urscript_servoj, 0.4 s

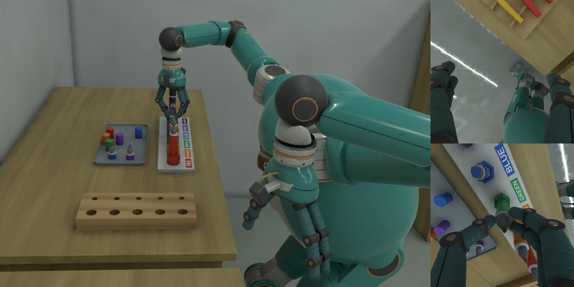R joints 120 107 -76 126 112 -92 -106, 386 -332 120, -4 2 -100, -90 44 4, 18, tips 0 -18 146, 12 17 147, -12 17 147. L joints 111 147 -62 120 -59 105 -49, 239 498 215, 0 0 -100, 57 -82 0, 126, tips 0 75 145, 12 -74 147, -12 -74 147. Torso joints 345. Base. Camera 434 1098 653, -12 -91 -40, -99 11 5
servoj([2.0955, 1.8682, -1.3192, 2.2046, 1.9550, -1.6112, -1.8559]) # right
rq_move(219) # right
set_thumb([0.000, -0.018, 0.146]) # right
set_index([0.012, 0.017, 0.147]) # right
set_middle([-0.012, 0.017, 0.147]) # right
servoj([1.9306, 2.5619, -1.0773, 2.0867, -1.0225, 1.8356, -0.8589]) # left
rq_move(0) # left
set_thumb([0.000, 0.075, 0.145]) # left
set_index([0.012, -0.074, 0.147]) # left
set_middle([-0.012, -0.074, 0.147]) # left
set_torso([0.345])
set_base([0.000, 0.000, 0.0000])

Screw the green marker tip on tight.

servoj([2.0576, 1.8963, -1.2829, 2.2190, 1.9572, -1.5831, -1.1388]) # right
rq_move(254) # right
set_thumb([0.000, -0.003, 0.140]) # right
set_index([0.012, 0.006, 0.143]) # right
set_middle([-0.012, 0.006, 0.143]) # right
